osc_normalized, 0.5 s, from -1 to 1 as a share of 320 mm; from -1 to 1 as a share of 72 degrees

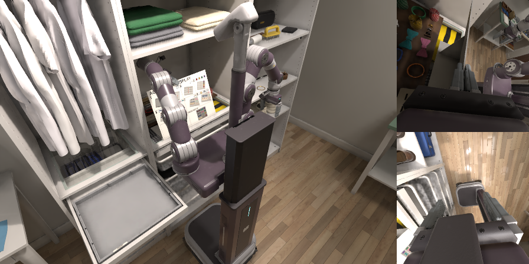R 74 -465 154, -1 1 -100, -100 -4 1, 94. L 473 -69 338, -26 -70 -67, -93 0 36, 7. Base. Camera -579 599 959, 62 -48 -63, -63 -77 -4

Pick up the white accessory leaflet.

[-0.001, 0.000, 0.000, 0.000, 0.000, 0.000, -1.00, -0.075, 0.003, 0.076, 0.000, 0.000, 0.000, 1.00, 0.000, 0.000, 0.000]
